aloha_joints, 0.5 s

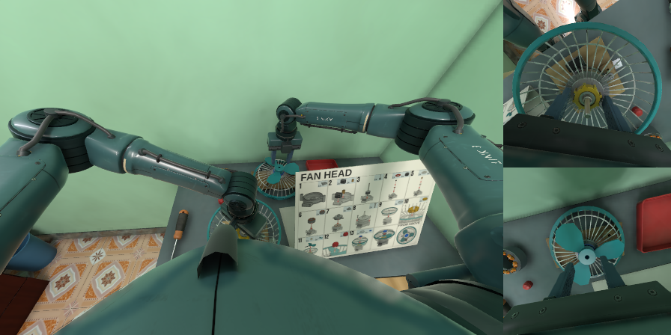R joints 84 32 -100 76 -92 76 -131, 543 -187 906, 0 -1 -100, -7 -100 1, 48. L joints 88 9 -112 113 79 -70 -121, 296 -17 885, 0 0 -100, 74 68 0, 58. Torso joints 443. Base. Head -8 48. Camera 107 -11 1370, 66 -9 -74, -14 -99 0
[1.533, 0.151, -1.963, 1.974, 1.371, -1.221, -2.103, 0.53, 1.463, 0.558, -1.738, 1.327, -1.614, 1.333, -2.288, 0.43, 0.443, 0.000, 0.000, 0.000, -0.141, 0.836]

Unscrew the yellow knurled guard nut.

[1.532, 0.151, -1.962, 1.974, 1.371, -1.222, -2.100, 0.35, 1.463, 0.558, -1.738, 1.327, -1.614, 1.333, -2.288, 0.43, 0.443, 0.000, 0.000, 0.000, -0.141, 0.836]
